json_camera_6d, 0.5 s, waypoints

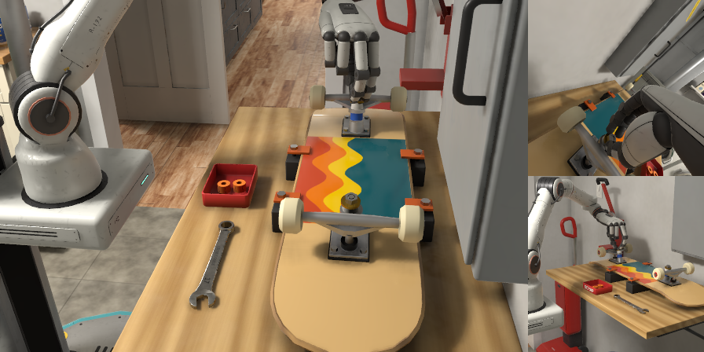R 192 -172 1150, 2 97 25, 17 24 -96, 12, tips 21 49 176, 33 81 177, 9 84 178, -14 61 79, -31 60 72. Base. Camera 573, -4 -87 -50
{"arm": {"position": [0.192, -0.172, 1.150], "rotation": [0.986, -0.056, 0.157, 0.166, 0.242, -0.956], "gripper": 0.012, "thumb": [0.021, 0.049, 0.176], "index": [0.033, 0.081, 0.177], "middle": [0.009, 0.084, 0.178], "ring": [-0.014, 0.061, 0.079], "little": [-0.031, 0.060, 0.072]}, "base": [0.000, 0.000, 0.000]}

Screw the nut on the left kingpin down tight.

{"arm": {"position": [0.191, -0.170, 1.149], "rotation": [0.637, -0.240, 0.732, 0.769, 0.136, -0.624], "gripper": 0.016, "thumb": [0.021, 0.048, 0.175], "index": [0.033, 0.082, 0.177], "middle": [0.009, 0.087, 0.178], "ring": [-0.015, 0.062, 0.079], "little": [-0.031, 0.060, 0.072]}, "base": [0.000, 0.000, 0.000]}
